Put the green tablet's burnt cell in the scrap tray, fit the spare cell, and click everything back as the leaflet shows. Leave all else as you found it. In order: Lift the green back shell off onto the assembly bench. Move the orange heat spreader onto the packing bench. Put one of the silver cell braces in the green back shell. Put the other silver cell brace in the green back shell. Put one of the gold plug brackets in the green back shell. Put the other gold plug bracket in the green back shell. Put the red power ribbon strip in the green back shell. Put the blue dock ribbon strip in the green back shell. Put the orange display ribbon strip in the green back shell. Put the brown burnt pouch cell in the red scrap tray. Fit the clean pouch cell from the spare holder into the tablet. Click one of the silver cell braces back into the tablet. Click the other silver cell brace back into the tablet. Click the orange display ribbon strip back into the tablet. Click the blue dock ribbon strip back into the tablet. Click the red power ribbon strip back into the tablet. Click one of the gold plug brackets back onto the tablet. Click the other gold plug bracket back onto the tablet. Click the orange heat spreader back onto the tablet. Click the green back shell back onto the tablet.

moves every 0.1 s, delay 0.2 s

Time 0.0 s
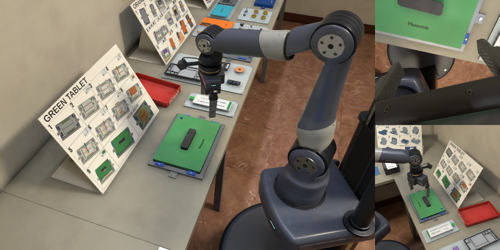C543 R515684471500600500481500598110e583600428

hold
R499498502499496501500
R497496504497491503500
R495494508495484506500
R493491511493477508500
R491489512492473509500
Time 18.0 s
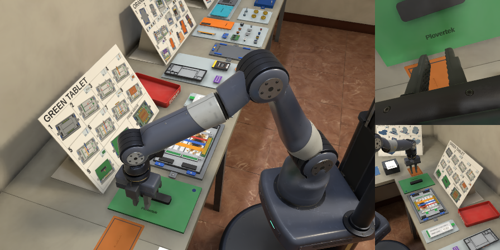C543 R471710396500600500594500467025e544612414

R535499543
R536499544
R536499545
R535499545
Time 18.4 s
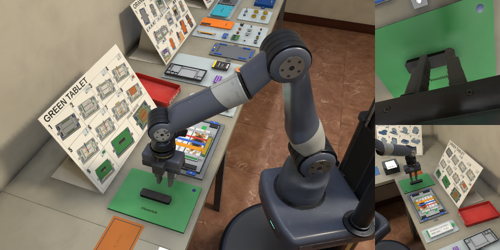C543 R484710413500600500594500467025e553607420

R534500543
R533501542
R531501539
R525501531
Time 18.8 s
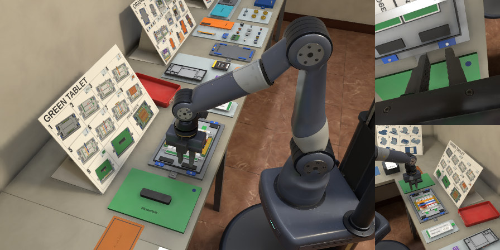C543 R499710432499600500594500467025e566603426

R517501522
R509501512
R503500504
hold
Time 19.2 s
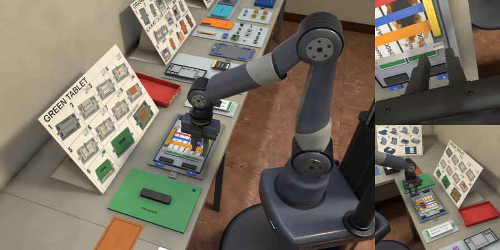C543 R509711445500600500594500467025e573601428

hold
R499510499
R499519498500501500500
R500519498
R500513499
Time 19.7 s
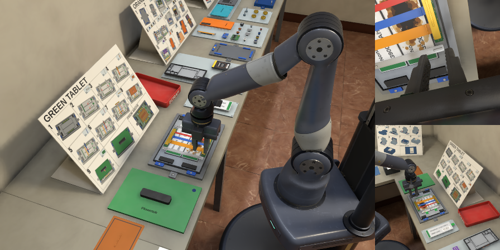C543 R509713445500600500594500467025e572601428

R500509500
R500505500
hold
hold
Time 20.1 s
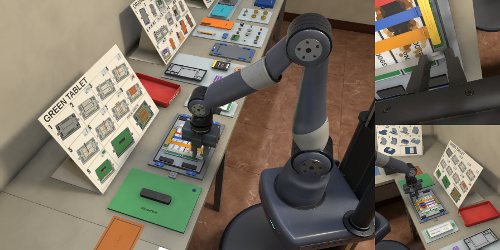C543 R508719444500600500594500466025e567603429

R500500500500500500475
hold
hold
hold
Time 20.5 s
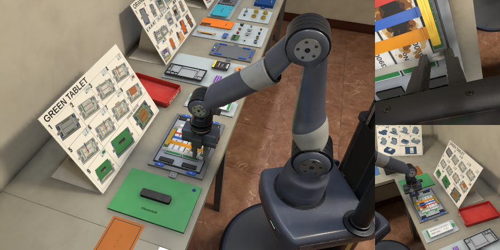C543 R508720444500600500594500466020e567603429

R500498500
R500493500
R500488500
R501486500
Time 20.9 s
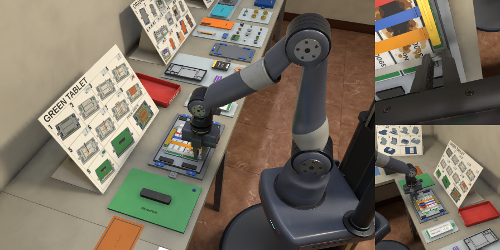C543 R508718444500600500594500466015e568602429

R500488501
hold
hold
hold
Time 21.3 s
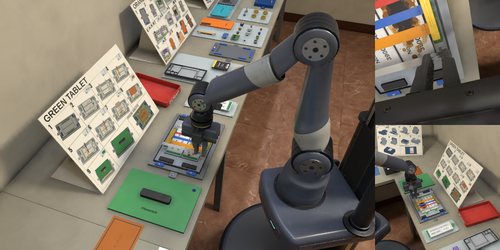C543 R508714444500600500594500466015e571602428

R496495491
R491491481
R485490469
R480493460
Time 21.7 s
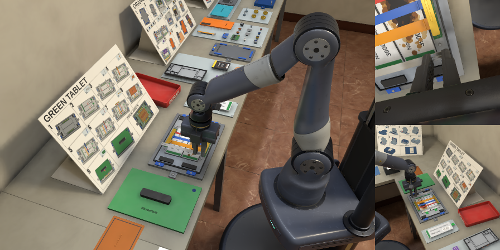C543 R506712440500600500594500466015e572602427

R479497456499499500500
R479500454
R481505458
R482511462
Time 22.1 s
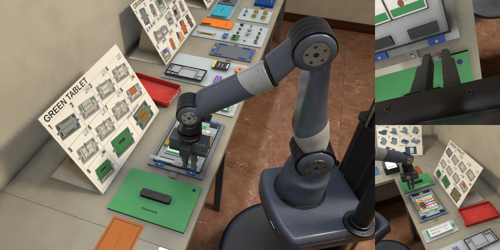C543 R499710424500600500594500467015e568602424

R486514472
R491514481
R495508491
hold
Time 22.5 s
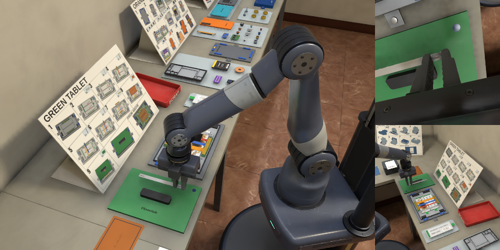C543 R492715409500600500594500467015e559605420

hold
hold
hold
hold
hold
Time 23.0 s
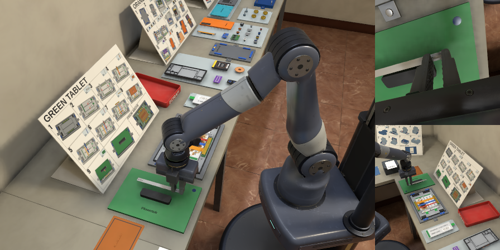C543 R491716408500600500594500467015e557606419

R501499501
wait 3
R500507500
R500513499500499500500
R501512499
R501507500
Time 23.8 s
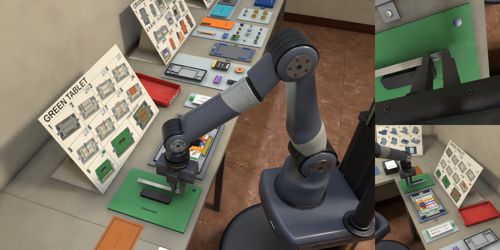C543 R491719408500600500594500467015e555607418

R500504501
R500502501500500500510
R500500501500500500507
hold
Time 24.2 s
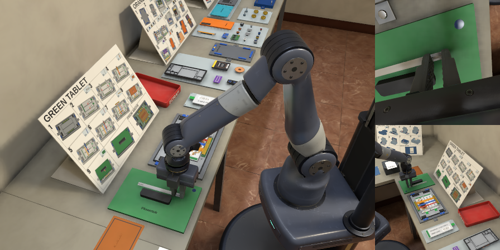C543 R491722408500600500595500467021e554607418

hold
R501500500
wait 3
R500493500
R501486502500500500503
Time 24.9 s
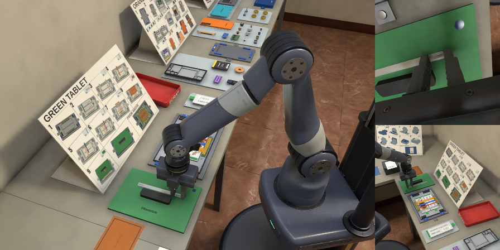C543 R491722408500600500595500467022e554607418

R504482509
R508481518
R514481531
R519483543
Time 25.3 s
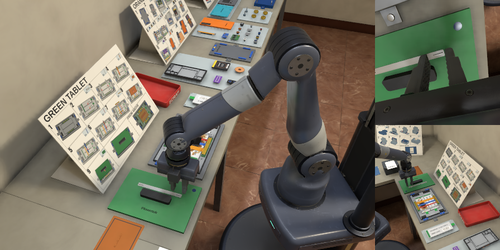C543 R493715412500600500595500468025e559605420

R521489550
R522496551
R523500552
R523500552
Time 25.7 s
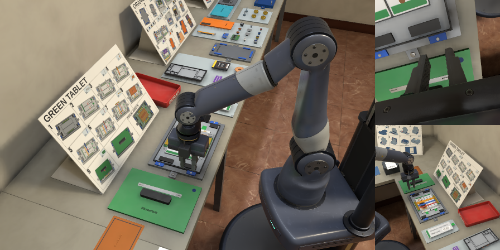C543 R500710429500600499595500467025e567602425

R523500552
R522500551501501500500
R521501550
R520502547
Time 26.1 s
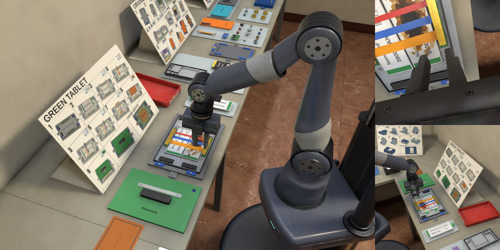C543 R511710454500600499594500467025e574601430

R516502537
R511502526
R506501514
R501500505
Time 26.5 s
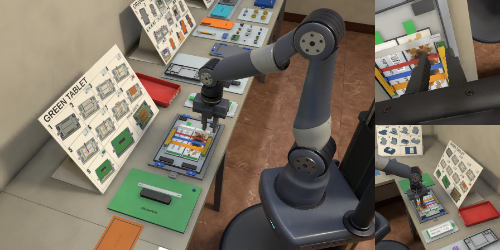C543 R518711471500600499594500467025e574602434

hold
R500500500
hold
hold
R500510500
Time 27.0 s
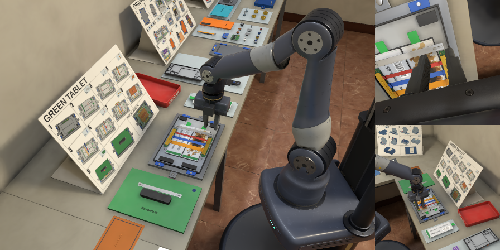C543 R518711472500600500594500467025e574602434

R500520500500501500500
R500520499
R500514499
R501508500
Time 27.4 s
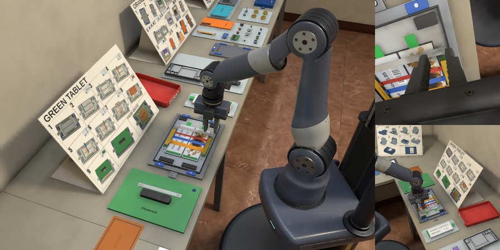C543 R518717472500600500594500466025e570603437

R501504500
hold
R500500500
R500500500500500500475
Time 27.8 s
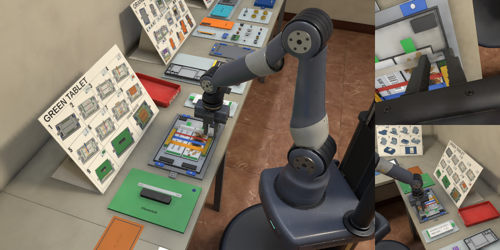C543 R518720472500600500594500466025e569603438

hold
hold
hold
R500499500
R500495500
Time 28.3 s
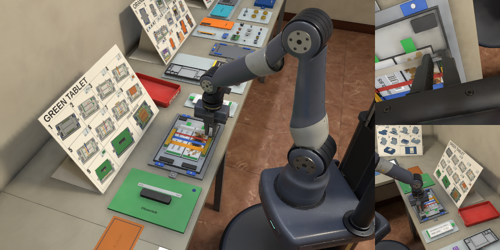C543 R518720472500600500594500466015e569603438

R500490500
R500487500
R500487500
R500491500
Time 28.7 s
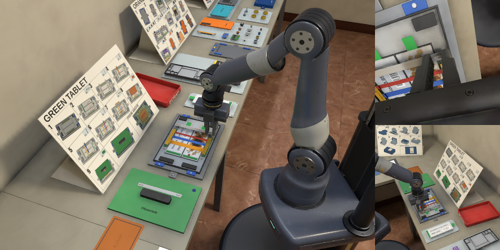C543 R518716472500600500594500466015e571602436

hold
hold
hold
hold
R497496492
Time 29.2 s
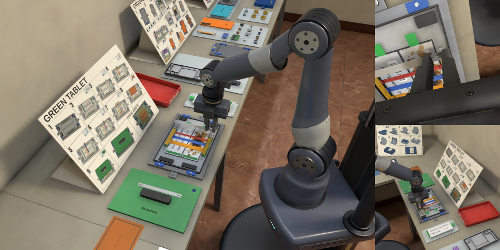C543 R518714472500600500594500466015e572602435

R492491482
R487491470
R483493461
R481496457
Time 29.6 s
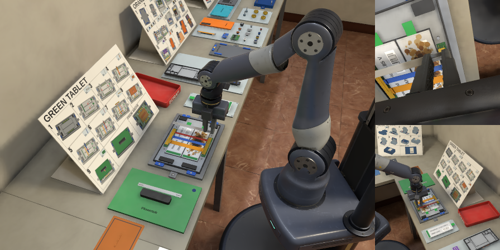C543 R515711465500600501594500466015e574601432

R481498457499499500500
R481500456
R481500456
R480500456
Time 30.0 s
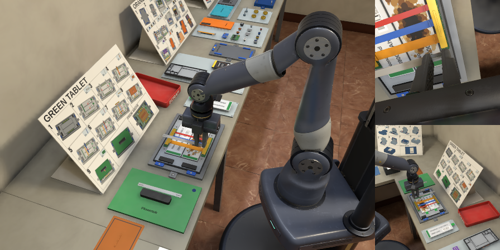C543 R508710448500600501594500467015e573601429

R481501457
R482506460
R483511463
R488514473
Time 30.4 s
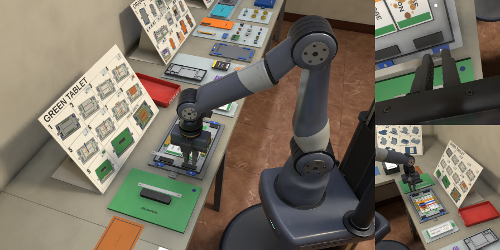C543 R500711429500600500594500467015e568602426

R492513483
R496508492
hold
hold
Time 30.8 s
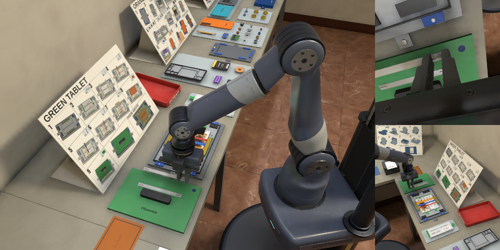C543 R495716418500600500594500467015e560605422

hold
R501506500
R501512500
R501512501
R500508501
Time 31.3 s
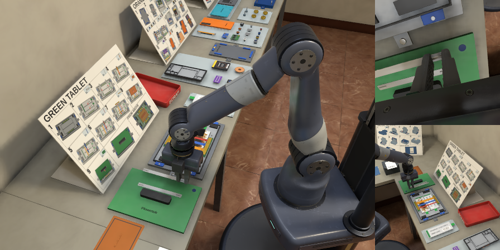C543 R495718418500600500594500467015e558605422

R500504500
R500501500500499500510
R501500501500499500507
hold
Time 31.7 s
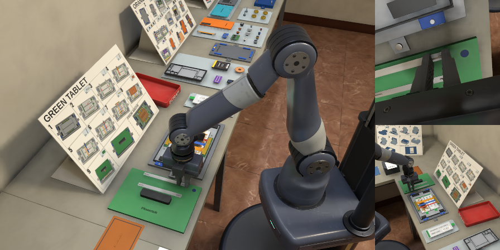C543 R495721418500600500594500467015e557606422

hold
R500500500
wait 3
R500493500
R501486501500499500540
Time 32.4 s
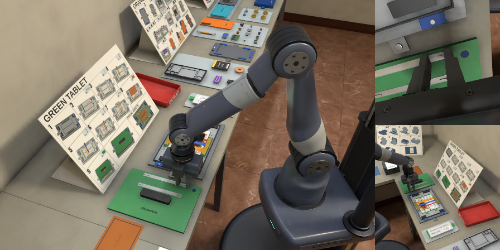C543 R495722418500600500595500467022e556606422

R503484506500494501540
R506485512500487500540
R510484519500479500540
R513484524500473500540
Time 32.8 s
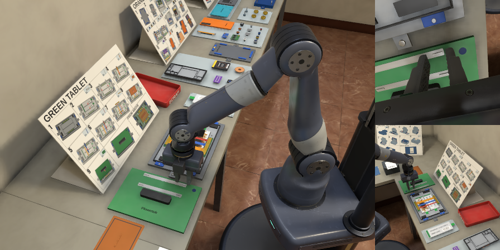C543 R496716419500600500596500474035e562604423

R514488526500471500540
R514493527500470500532
R514496527500470500500
R514498527501470500500
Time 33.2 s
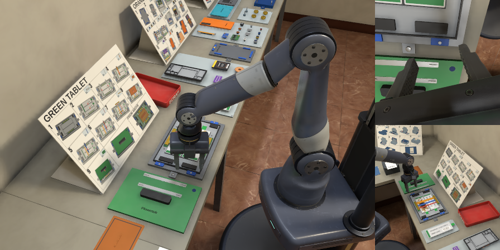C543 R501711430500600500599500513071e569602426

R514500526501470500500
R514500526500469500500
R514500526500470500500
R513501527501470500500
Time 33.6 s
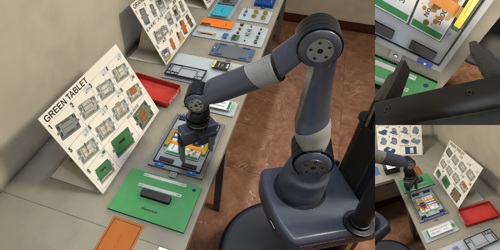C543 R507710441499600500583501556090e574601428

R513501526501471500500
R512502523500473499500
R510502518500479499500
R507502513501485500500
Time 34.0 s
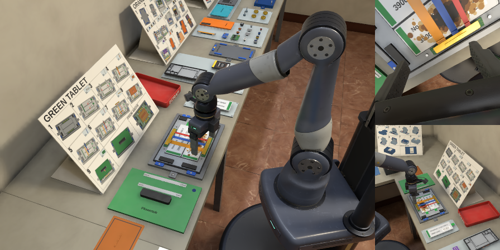C543 R512710453499600500551501586090e575601429

R504500507501491500500
hold
R500500501500500500500
hold
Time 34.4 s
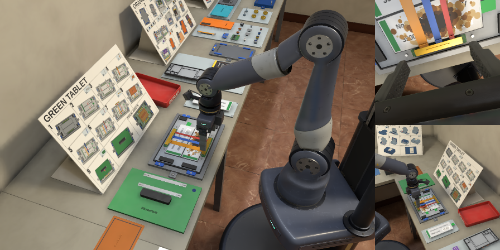C543 R515711458500600500533500594090e576601430

R500502500
R501510500
R501518500500501500500
R500518500
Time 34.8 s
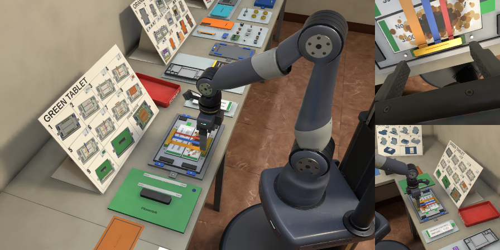C543 R515711458500600500533500594090e575601430

R500514500
R500508500
R500504500
hold
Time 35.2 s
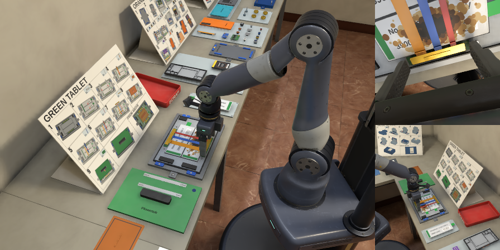C543 R515719458500600500534500594090e570602433

hold
R501499500500500500460
R501499500500500500460
R500500500500500500460
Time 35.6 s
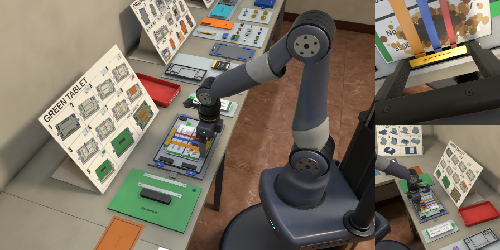C543 R515720458500600500534500594088e570602433

R500500500500500500490
R500499500500500500490
R500496500500500500490
R500491500
R500487500
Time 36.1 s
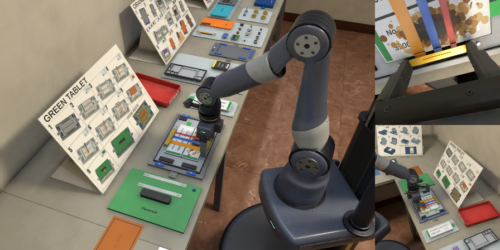C543 R515719458500600500534500594081e570602432

R500487500
R500492500
hold
hold
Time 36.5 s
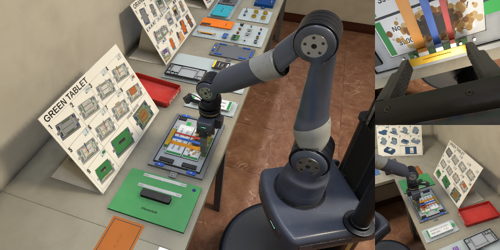C543 R515714458500600500534500594081e574601431

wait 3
R498495491
R495490480
R491490467
R487492458
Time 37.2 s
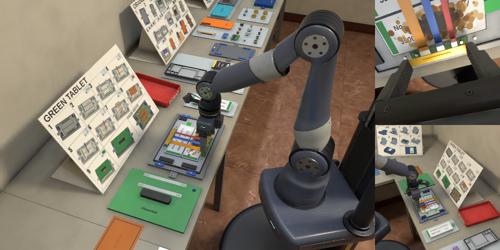C543 R514713455500600500534500594081e575601429

R486495452
R486499452
R486500451
R486500452499499500500
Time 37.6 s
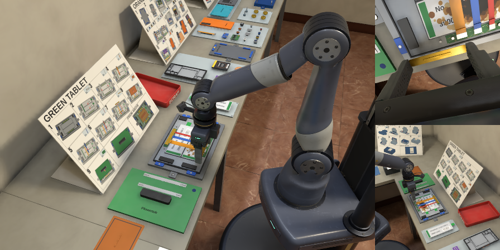C543 R510710439500600501534499594081e576601426

R486500450
R486501452
R487507456
R488513460
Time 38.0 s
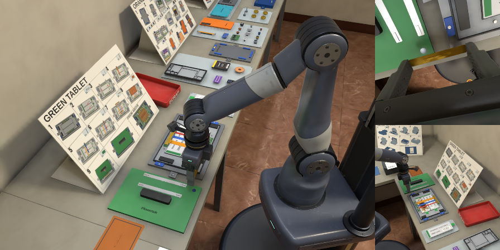C543 R504710417500600501533499594081e571601422

R491515470
R495514481
R497509491
hold
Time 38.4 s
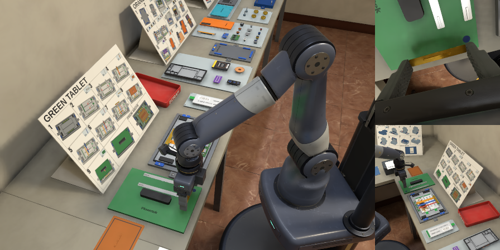C543 R499716399500600500533500594081e561604416

hold
hold
R501506501
R501512500
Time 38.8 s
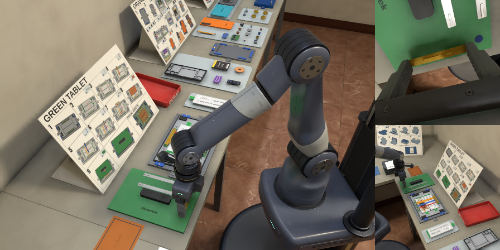C543 R498717398500600500533500594081e561605416

R501511500
R501507501
R500503501
R500501500500500500510
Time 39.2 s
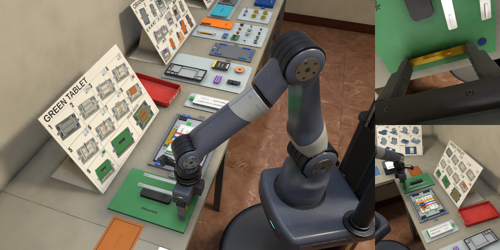C543 R499721398500600500533500594081e558606415

R500500500500500500509
hold
hold
hold
